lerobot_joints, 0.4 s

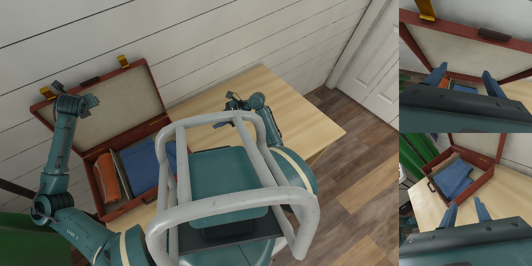R joints 13 26 13 117 76 -96 -36, 439 -221 238, 36 73 -58, 87 -49 -8, 40. L joints 86 36 -60 82 52 -82 39, 670 235 419, 72 2 -70, 3 -100 -1, 82. Torso joints 461. Base. Camera -42 47 1006, 51 -19 -84, -48 -87 -9
{"right_j1.pos": 12.7, "right_j2.pos": 26.0, "right_j3.pos": 12.8, "right_j4.pos": 116.6, "right_j5.pos": 76.5, "right_j6.pos": -96.2, "right_j7.pos": -35.7, "right_grip.pos": 37, "left_j1.pos": 86.3, "left_j2.pos": 36.0, "left_j3.pos": -59.7, "left_j4.pos": 81.6, "left_j5.pos": 51.6, "left_j6.pos": -82.4, "left_j7.pos": 38.5, "left_grip.pos": 74, "t1.pos": 460.7, "forward.pos": 0.0, "left.pos": 0.0, "turn_left.pos": 0.0}

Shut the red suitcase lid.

{"right_j1.pos": 12.6, "right_j2.pos": 25.9, "right_j3.pos": 12.8, "right_j4.pos": 116.5, "right_j5.pos": 76.4, "right_j6.pos": -96.1, "right_j7.pos": -35.9, "right_grip.pos": 37, "left_j1.pos": 90.1, "left_j2.pos": 29.7, "left_j3.pos": -61.3, "left_j4.pos": 75.5, "left_j5.pos": 47.5, "left_j6.pos": -78.9, "left_j7.pos": 39.8, "left_grip.pos": 84, "t1.pos": 461.9, "forward.pos": 0.0, "left.pos": -0.1, "turn_left.pos": 0.0}
